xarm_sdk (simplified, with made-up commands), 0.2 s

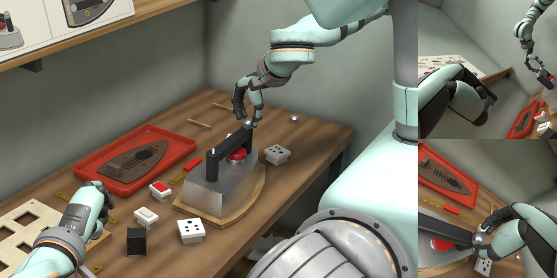R 460 -271 143, -1 -1 -100, 93 -37 -1, 28, tips 13 19 104, 19 60 105, 6 60 105. L 450 131 166, 33 -78 -53, -20 48 -85, 0, tips 18 -37 67, 15 -39 104, 5 -37 62. Base. Camera -43 596 650, 49 -72 -49, -82 -58 3
right.set_servo_cartesian([460.0, -271.0, 143.0, -179.6, 0.5, 68.2])
right.set_gripper_position(299)
right.move_thumb(12.7, 19.0, 104.1)
right.move_index(19.5, 60.2, 105.0)
right.move_middle(5.7, 59.7, 104.9)
left.set_servo_cartesian([450.3, 130.9, 166.4, -121.7, 0.1, -157.0])
left.set_gripper_position(0)
left.move_thumb(17.9, -36.8, 67.5)
left.move_index(14.9, -38.5, 104.1)
left.move_middle(5.2, -36.7, 62.5)
base.move(0.0, 0.0, 0.0)

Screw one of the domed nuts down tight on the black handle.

right.set_servo_cartesian([460.0, -272.0, 142.6, -179.4, 0.0, 94.7])
right.set_gripper_position(296)
right.move_thumb(12.9, 19.2, 104.1)
right.move_index(19.5, 60.3, 105.0)
right.move_middle(5.7, 59.8, 104.8)
left.set_servo_cartesian([450.4, 130.9, 166.3, -121.8, 0.1, -157.0])
left.move_thumb(17.8, -37.0, 67.4)
left.move_index(14.9, -39.3, 104.6)
left.move_middle(5.4, -36.2, 62.3)
